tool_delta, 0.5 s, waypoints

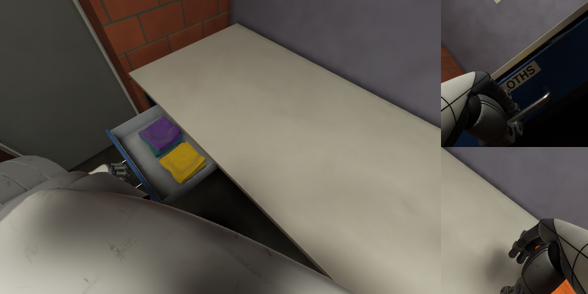R 671 427 -26, 0 100 0, 76 0 65, 46, tips 14 20 134, 25 82 135, 6 82 135, -11 82 131. L -385 708 299, 40 85 35, -63 53 -56, 0, tips 18 -45 132, 23 -58 134, 6 -58 133, -11 -59 131. Base. Head 25 58. Camera 1431, 0 85 53, 100 0 0

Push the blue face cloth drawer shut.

R500500500500500500499t500501500i500500500m500500500r500500500 L499470518500500500500t501483493i499507497m500503499r500502499 B500500500 E500500
